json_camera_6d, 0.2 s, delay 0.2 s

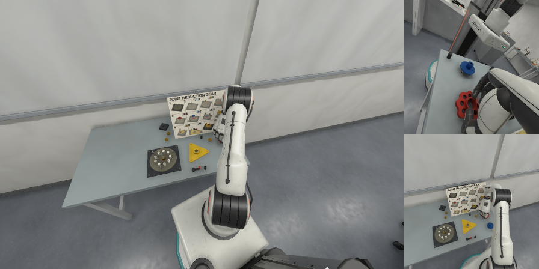R 158 35 1004, 0 64 77, -30 73 -61, 16, tips 24 38 154, 25 90 156, 9 62 98, -14 57 88, -30 56 79. Camera 804, 0 -64 -77
{"arm": {"position": [0.158, 0.035, 1.004], "rotation": [0.952, 0.235, -0.195, -0.305, 0.734, -0.607], "gripper": 0.016, "thumb": [0.024, 0.038, 0.154], "index": [0.025, 0.090, 0.156], "middle": [0.009, 0.062, 0.098], "ring": [-0.014, 0.057, 0.088], "little": [-0.030, 0.056, 0.079]}}

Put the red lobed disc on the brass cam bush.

{"arm": {"position": [0.134, 0.023, 0.975], "rotation": [0.916, 0.311, -0.254, -0.402, 0.709, -0.579], "gripper": 0.001, "thumb": [0.025, 0.043, 0.153], "index": [0.026, 0.084, 0.155], "middle": [0.009, 0.062, 0.092], "ring": [-0.014, 0.058, 0.082], "little": [-0.030, 0.057, 0.075]}}
